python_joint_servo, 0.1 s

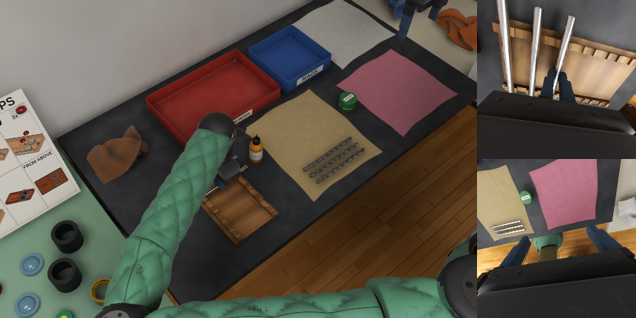R joints 103 64 -87 124 -77 98 -119, 611 -300 288, 0 0 -100, 0 -100 0, 110. L joints 84 59 -95 116 82 -82 -32, 680 288 34, 0 -1 -100, -100 0 0, 11. Torso joints 668. Base. Camera 106 683 1091, 46 -37 -81, -62 -78 0
right.servo_j([1.796, 1.121, -1.523, 2.170, -1.353, 1.718, -2.074])
right.gripper.move(0.110)
left.servo_j([1.458, 1.034, -1.652, 2.033, 1.432, -1.427, -0.557])
left.gripper.move(0.011)
torso.move(0.668)
base.move(0.000, 0.000, 0.000)

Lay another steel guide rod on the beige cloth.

left.servo_j([1.471, 1.037, -1.638, 2.042, 1.449, -1.447, -0.554])
left.gripper.move(0.000)
